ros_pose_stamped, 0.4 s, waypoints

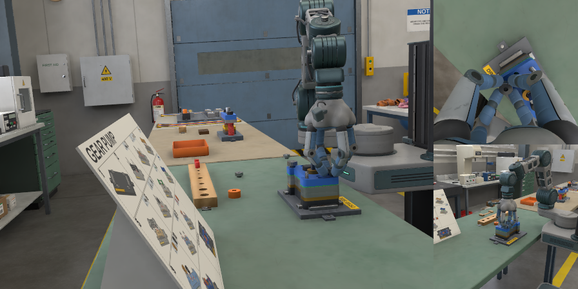R 309 333 952, -1 0 -100, 18 -98 0, 20, tips 0 -19 156, 19 0 158, 0 20 157, -20 0 158. Base. Camera 656 1271 1177, -9 -98 -16, -99 10 -6
pose: {position: {x: 0.3091, y: 0.3326, z: 0.9520}, orientation: {x: -0.996, y: -0.090, z: 0.003, w: 0.001}}
gripper: {position: 0.0200}
thumb: {thumb_x: 0.0000, thumb_y: -0.0191, thumb_z: 0.1563}
index: {index_x: 0.0189, index_y: 0.0000, index_z: 0.1579}
middle: {middle_x: 0.0000, middle_y: 0.0198, middle_z: 0.1573}
ring: {ring_x: -0.0197, ring_y: 0.0000, ring_z: 0.1576}
base: {forward: 0.0000, left: 0.0000, turn_left: 0.000}

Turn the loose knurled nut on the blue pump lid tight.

pose: {position: {x: 0.3099, y: 0.3331, z: 0.9520}, orientation: {x: -1.000, y: 0.019, z: 0.003, w: 0.001}}
gripper: {position: 0.0270}
thumb: {thumb_x: 0.0000, thumb_y: -0.0235, thumb_z: 0.1563}
index: {index_x: 0.0234, index_y: 0.0000, index_z: 0.1579}
middle: {middle_x: 0.0000, middle_y: 0.0243, middle_z: 0.1577}
ring: {ring_x: -0.0242, ring_y: 0.0000, ring_z: 0.1578}
